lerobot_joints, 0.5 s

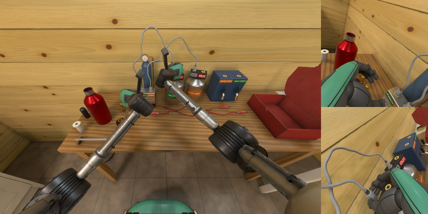R joints 60 2 -46 65 -34 -70 152, 755 -67 261, 94 23 -24, 23 -97 -1, 13, tips 14 33 124, 23 61 125, 6 61 125, -10 43 56, -22 42 51. L joints 31 14 -38 112 -33 -94 128, 580 130 192, 84 -17 -52, -19 -98 2, 45, tips 15 -17 125, 24 -77 125, 6 -77 126, -10 -40 66, -21 -39 60. Torso joints 266. Base. Head 0 38. Camera 130 0 524, 72 0 -69, 0 -100 0
{"right_j1.pos": 60.2, "right_j2.pos": 1.7, "right_j3.pos": -45.7, "right_j4.pos": 65.1, "right_j5.pos": -33.7, "right_j6.pos": -70.2, "right_j7.pos": 151.6, "right_grip.pos": 13, "right_thumb_x.pos": 14.3, "right_thumb_y.pos": 33.5, "right_thumb_z.pos": 123.7, "right_index_x.pos": 22.9, "right_index_y.pos": 61.2, "right_index_z.pos": 124.8, "right_middle_x.pos": 5.9, "right_middle_y.pos": 61.0, "right_middle_z.pos": 124.5, "right_ring_x.pos": -10.2, "right_ring_y.pos": 42.9, "right_ring_z.pos": 55.6, "right_little_x.pos": -21.8, "right_little_y.pos": 41.6, "right_little_z.pos": 51.0, "left_j1.pos": 30.9, "left_j2.pos": 13.7, "left_j3.pos": -37.8, "left_j4.pos": 111.8, "left_j5.pos": -32.7, "left_j6.pos": -93.8, "left_j7.pos": 128.0, "left_grip.pos": 47, "left_thumb_x.pos": 15.5, "left_thumb_y.pos": -16.9, "left_thumb_z.pos": 124.7, "left_index_x.pos": 23.9, "left_index_y.pos": -76.8, "left_index_z.pos": 125.5, "left_middle_x.pos": 6.2, "left_middle_y.pos": -77.0, "left_middle_z.pos": 125.6, "left_ring_x.pos": -9.8, "left_ring_y.pos": -40.3, "left_ring_z.pos": 65.9, "left_little_x.pos": -21.5, "left_little_y.pos": -38.8, "left_little_z.pos": 59.8, "t1.pos": 266.3, "forward.pos": 0.0, "left.pos": 0.0, "turn_left.pos": 0.0, "pan.pos": 0.0, "tilt.pos": 38.0}

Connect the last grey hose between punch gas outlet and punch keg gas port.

{"right_j1.pos": 59.7, "right_j2.pos": 1.3, "right_j3.pos": -45.8, "right_j4.pos": 64.1, "right_j5.pos": -34.1, "right_j6.pos": -69.7, "right_j7.pos": 152.2, "right_grip.pos": 0, "right_thumb_x.pos": 16.4, "right_thumb_y.pos": 54.9, "right_thumb_z.pos": 115.5, "right_index_x.pos": 21.3, "right_index_y.pos": 48.7, "right_index_z.pos": 120.1, "right_middle_x.pos": 5.5, "right_middle_y.pos": 50.7, "right_middle_z.pos": 120.1, "right_ring_x.pos": -10.6, "right_ring_y.pos": 42.4, "right_ring_z.pos": 56.0, "right_little_x.pos": -21.1, "right_little_y.pos": 40.8, "right_little_z.pos": 52.0, "left_j1.pos": 30.9, "left_j2.pos": 13.7, "left_j3.pos": -37.8, "left_j4.pos": 111.8, "left_j5.pos": -32.7, "left_j6.pos": -93.7, "left_j7.pos": 128.0, "left_grip.pos": 47, "left_thumb_x.pos": 15.8, "left_thumb_y.pos": -16.8, "left_thumb_z.pos": 124.9, "left_index_x.pos": 24.6, "left_index_y.pos": -77.3, "left_index_z.pos": 125.3, "left_middle_x.pos": 6.2, "left_middle_y.pos": -77.0, "left_middle_z.pos": 125.7, "left_ring_x.pos": -9.9, "left_ring_y.pos": -40.4, "left_ring_z.pos": 65.7, "left_little_x.pos": -21.3, "left_little_y.pos": -38.7, "left_little_z.pos": 59.8, "t1.pos": 266.3, "forward.pos": 0.0, "left.pos": 0.1, "turn_left.pos": 0.0, "pan.pos": 0.1, "tilt.pos": 38.0}
